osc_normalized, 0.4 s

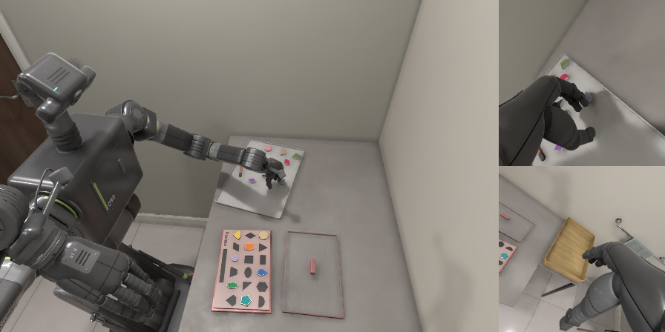R 313 -340 498, 0 0 -100, 100 0 0, 96, tips 15 -12 123, 21 106 124, 4 106 125, -13 107 122, -28 104 102. L 475 338 63, 0 0 -100, -43 -90 0, 34, tips 15 -22 124, 24 -72 126, 7 -71 126, -10 -40 66, -21 -39 59. Base. Camera 590 -538 1019, -17 70 -70, 98 19 -4

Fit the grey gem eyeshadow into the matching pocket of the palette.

[0.002, 0.001, 0.000, 0.000, 0.000, 0.000, -1.00, 0.000, 0.000, 0.000, 0.000, 0.000, 0.000, 0.000, 0.000, 0.000, 0.000, 0.000, 0.000, 0.000, 0.000, 0.000, 0.112, 0.266, -0.087, -0.004, -0.003, 0.450, 0.28, 0.000, 0.000, 0.000, 0.000, 0.000, 0.000, 0.000, 0.000, 0.000, 0.000, 0.000, 0.000, 0.000, 0.000, 0.000, 0.000, 0.000, 0.000]
